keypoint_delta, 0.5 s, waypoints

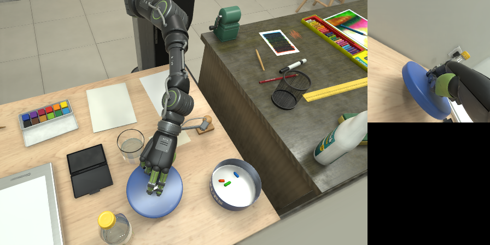R -22 608 226, -18 92 -34, -23 -37 -90, 3, tips 26 74 95, 29 91 112, 6 95 114, -12 47 55, -25 46 51. Camera 688, 6 82 56, 100 -8 0

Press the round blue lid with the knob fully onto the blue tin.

R556486521517495477526496485t503511487i498495501m502496500r500500500l499500500
